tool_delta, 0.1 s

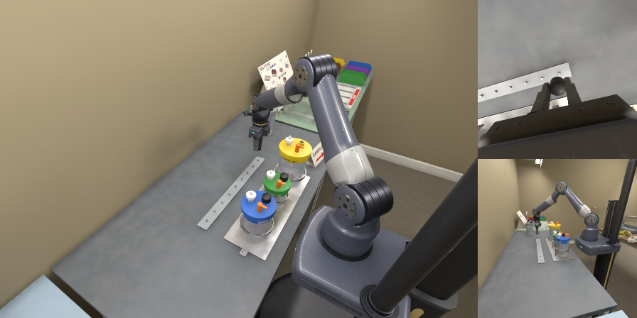R 100 688 944, -1 100 1, 51 -1 86, 30. Base. Camera 1636, 1 63 78, 100 -2 0

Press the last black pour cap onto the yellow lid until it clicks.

R492499452500500500490 B500500500
